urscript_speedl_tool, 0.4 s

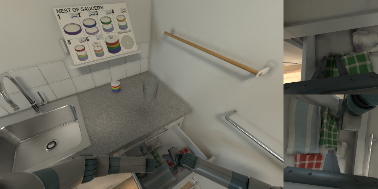R 156 911 362, -37 82 43, -36 -56 75, 0. L -27 982 371, -25 87 43, 87 0 50, 35. Base. Head 10 42. Camera 1621, 0 67 74, 100 0 0

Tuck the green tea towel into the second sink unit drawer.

speedl(in_tool([0.000, 0.000, 0.000, 0.00, 0.00, 0.00]), a=5) # right
rq_move(254) # right
speedl(in_tool([0.022, -0.011, -0.039, 0.00, 0.00, 0.00]), a=5) # left
rq_move(186) # left
set_base([0.000, 0.000, 0.000])
set_head([0.00, 0.00])
